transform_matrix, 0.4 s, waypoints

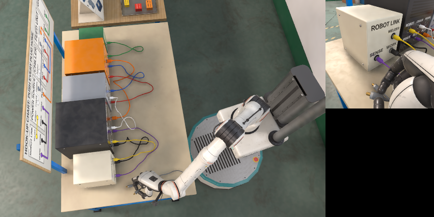R 774 162 61, 49 16 -86, 32 -95 1, 0, tips 24 50 154, 26 81 157, 9 64 89, -14 61 79, -31 59 72. Base. Camera 733 342 1683, -15 -35 -93, -94 33 3
matrix: 0.810 0.325 0.489 0.774 0.283 -0.946 0.160 0.162 0.514 0.009 -0.858 0.061; gripper: 0.000; thumb: 0.024 0.050 0.154; index: 0.026 0.081 0.157; middle: 0.009 0.064 0.089; ring: -0.014 0.061 0.079; little: -0.031 0.059 0.072
base: 0.000 0.000 0.000

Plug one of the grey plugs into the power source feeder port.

matrix: 0.845 0.201 0.496 0.755 0.175 -0.980 0.099 0.074 0.505 0.004 -0.863 0.125; thumb: 0.027 0.064 0.148; index: 0.029 0.066 0.150; middle: 0.009 0.063 0.090
